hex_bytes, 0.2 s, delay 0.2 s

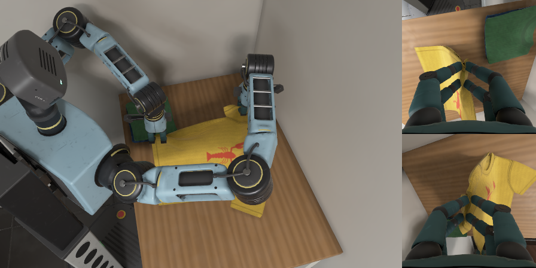R 151 768 638, -1 98 18, 7 18 -98, 0, tips 18 -5 131, 19 10 131, -19 0 129, -19 -16 129. L -135 840 593, -1 99 17, -7 -17 98, 0, tips 19 -2 129, 19 -17 129, -19 -20 129, -19 -4 128. Base. Camera 1033, 0 82 57, 100 -1 0

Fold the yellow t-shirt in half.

84C82774783880D83CFEC8008008008008008008008008008008008007BC85E7697C27F983EFFF800800800800800800800800800800800800800800800
